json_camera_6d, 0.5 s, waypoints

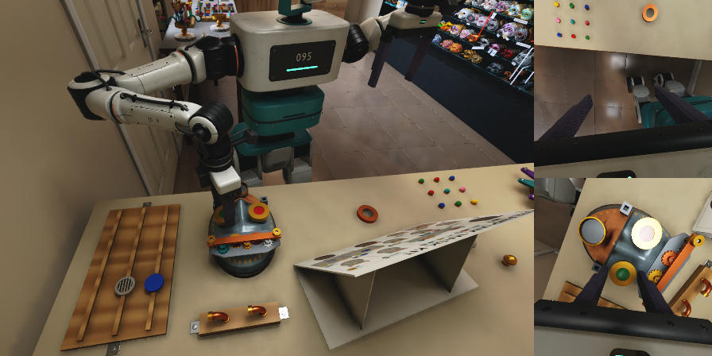R -107 85 627, -3 71 71, 49 63 -60, 61. L 366 -290 734, -4 71 70, -93 24 -29, 128. Base. Camera 610, 4 -71 -70
{"right": {"position": [-0.107, 0.085, 0.627], "rotation": [0.870, -0.327, 0.369, 0.492, 0.628, -0.604], "gripper": 0.061}, "left": {"position": [0.366, -0.290, 0.734], "rotation": [0.377, 0.662, -0.648, -0.925, 0.240, -0.293], "gripper": 0.128}, "base": [0.000, 0.000, 0.000]}

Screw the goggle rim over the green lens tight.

{"right": {"position": [-0.107, 0.085, 0.627], "rotation": [0.661, -0.511, 0.550, 0.750, 0.486, -0.449], "gripper": 0.046}, "left": {"position": [0.366, -0.290, 0.734], "rotation": [0.377, 0.662, -0.648, -0.925, 0.240, -0.293], "gripper": 0.128}, "base": [0.000, 0.000, 0.000]}
